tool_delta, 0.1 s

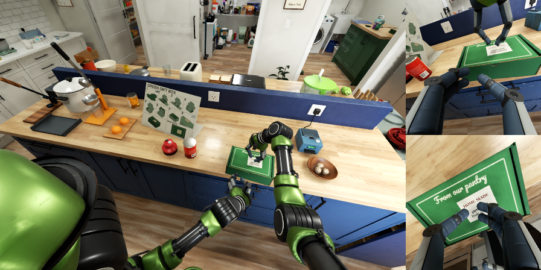R 270 700 534, 3 100 0, 77 -3 -64, 15, tips 0 -17 146, 12 15 147, -12 15 147. L 169 695 402, 14 34 93, 90 34 -26, 14, tips 0 16 146, 12 -15 146, -12 -15 146. Base. Head 25 45. Camera 1717, 0 71 71, 100 0 0

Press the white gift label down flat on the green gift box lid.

R489504510500500500499t500501500i500501500m500500500 L499500500500500500501t500500499i500500500m500500500 B500500500 E499500
